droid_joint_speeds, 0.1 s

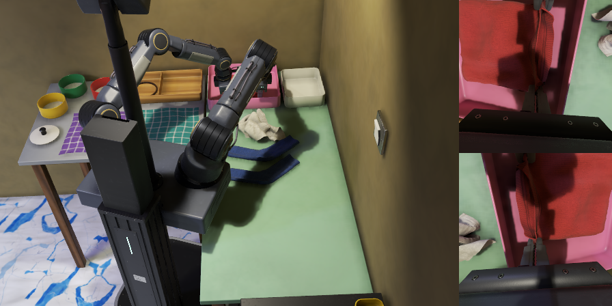R joints 5 65 7 61 -27 45 -96, 664 -178 43, 19 11 -97, 92 32 22, 3. L joints -21 75 6 59 -41 49 -23, 617 -46 43, 22 2 -98, -92 -32 -22, 3. Torso joints 536. Base. Camera -1040 -708 1368, 68 28 -68, 33 -94 -6

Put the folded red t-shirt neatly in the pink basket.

[0.02, 0.03, 0.00, 0.03, -0.01, -0.10, 0.00, 0.98, 0.01, 0.04, -0.02, 0.01, -0.01, -0.05, 0.02, 0.99, 0.000, 0.000, 0.000, 0.00]
